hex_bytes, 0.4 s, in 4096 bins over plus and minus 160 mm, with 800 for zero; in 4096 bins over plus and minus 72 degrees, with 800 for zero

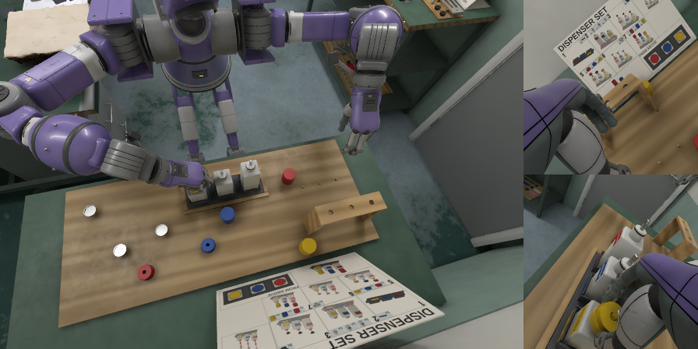R -145 655 271, -1 100 0, 98 1 18, 33, tips 15 23 124, 24 71 125, 6 72 125, -10 40 62. L 252 526 357, 0 100 0, -8 0 100, 50, tips 15 -14 124, 23 -80 126, 7 -80 125, -10 -40 66. Base. Camera 766, 6 90 42, 100 -7 0

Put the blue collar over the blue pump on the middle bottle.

8107FF808807807C4ACF380680E7FB8007F47FF8027F37F68008077D580080080080080080079B800800800800800800800800800800800800800800800
